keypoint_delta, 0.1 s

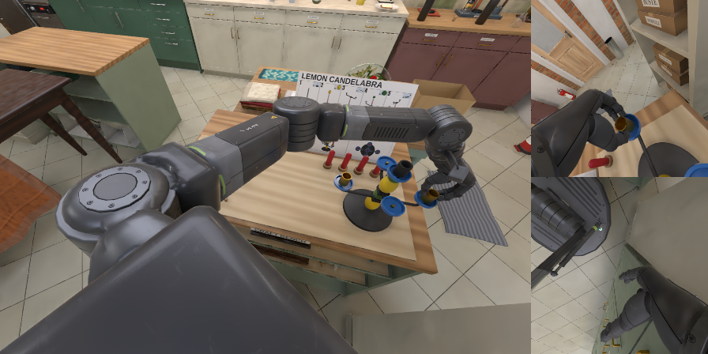R 244 718 -245, -47 48 -74, 42 86 30, 96, tips 15 -12 123, 24 105 124, 6 106 125, -10 40 66, -21 39 60. L 459 459 285, -1 100 0, -97 -1 24, 24, tips 15 -25 124, 24 -64 125, 5 -63 125, -10 -43 56, -22 -42 51. Base. Head 44 53. Camera 1452, 0 80 60, 100 0 0

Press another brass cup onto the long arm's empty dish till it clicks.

R500500500t500500500i499500500m500500500r500500500l499500501 L499469501496500500506500498t500504500i500495500m500495500r500501502l500501502 B500500500
